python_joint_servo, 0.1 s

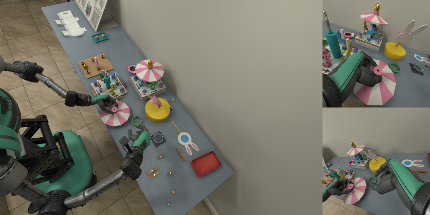R joints 20 39 15 101 84 -77 21, 519 -290 189, -2 79 -61, 100 2 -1, 12, tips 15 27 124, 15 66 125, 6 44 74, -10 40 66, -21 39 60. L joints 38 21 -64 111 -12 -67 121, 499 -87 66, 37 -68 -63, -88 -48 0, 15, tips 15 -27 124, 15 -69 125, 6 -45 63, -10 -42 56, -22 -42 51. Torso joints 228. Base. Camera 374 -568 950, 36 36 -86, 84 -53 13
right.servo_j([0.349, 0.683, 0.262, 1.765, 1.467, -1.351, 0.360])
right.gripper.move(0.012)
right.move_thumb(0.015, 0.027, 0.124)
right.move_index(0.015, 0.066, 0.125)
right.move_middle(0.006, 0.044, 0.074)
right.move_ring(-0.010, 0.040, 0.066)
right.move_little(-0.021, 0.039, 0.060)
left.servo_j([0.657, 0.370, -1.118, 1.941, -0.204, -1.165, 2.117])
left.gripper.move(0.015)
left.move_thumb(0.015, -0.027, 0.124)
left.move_index(0.015, -0.069, 0.125)
left.move_middle(0.006, -0.045, 0.063)
left.move_ring(-0.010, -0.042, 0.056)
left.move_little(-0.022, -0.042, 0.051)
torso.move(0.228)
base.move(0.000, 0.000, 0.000)

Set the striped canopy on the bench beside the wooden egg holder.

right.move_middle(0.006, 0.043, 0.075)
left.gripper.move(0.018)
left.move_thumb(0.015, -0.024, 0.124)
left.move_index(0.016, -0.071, 0.125)
left.move_ring(-0.010, -0.041, 0.056)
